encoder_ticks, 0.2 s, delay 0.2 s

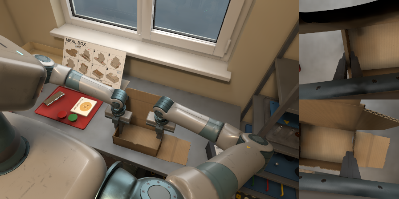R joints 62 36 -88 111 57 -81 74, 542 -139 99, 13 3 -99, 5 -100 -3, 0. L joints 69 22 -106 96 66 -72 84, 536 81 28, 0 4 -100, 5 -100 -4, 10. Torso joints 857. Base. Camera -13 -248 968, 65 20 -73, 35 -94 5
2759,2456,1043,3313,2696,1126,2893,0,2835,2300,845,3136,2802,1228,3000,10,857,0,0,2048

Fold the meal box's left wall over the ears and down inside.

2666,2404,939,3560,2198,1014,3174,0,2837,2285,837,3123,2805,1207,3007,6,856,0,0,2048
